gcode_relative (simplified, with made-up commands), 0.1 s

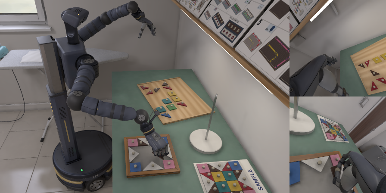R 215 -792 870, 2 -4 -100, 34 -94 4, 3, tips 18 33 106, 19 57 108, 7 45 63, -10 42 56, -22 42 51. L 538 -91 1218, 0 0 -100, -100 0 0, 96, tips 15 12 123, 21 -106 124, 4 -106 125, -13 -107 122, -28 -104 102. Base. Camera -251 -1422 1740, 42 72 -56, 87 -49 2

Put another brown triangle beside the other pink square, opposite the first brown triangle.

T1 G91 G1 X-3.3 Y-5.4 Z-4.6 A0.0 B0.0 C0.0 S0.0
